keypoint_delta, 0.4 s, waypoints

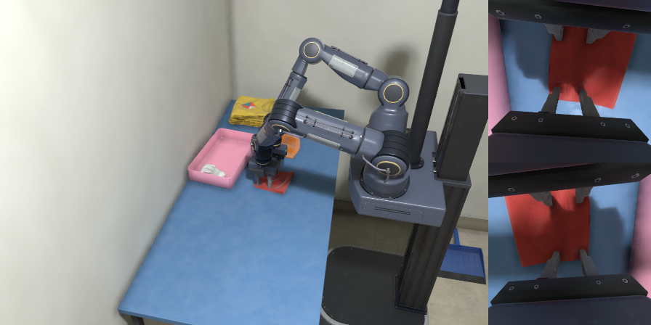R 85 1144 1463, -3 100 -7, -93 0 37, 39. L 47 1144 1366, 3 100 7, 93 0 -37, 38. Base. Camera 1159, -2 60 80, 100 3 0

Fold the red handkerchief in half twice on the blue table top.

R501503500500500500500500500 L500503500499500500507501496 B500500500
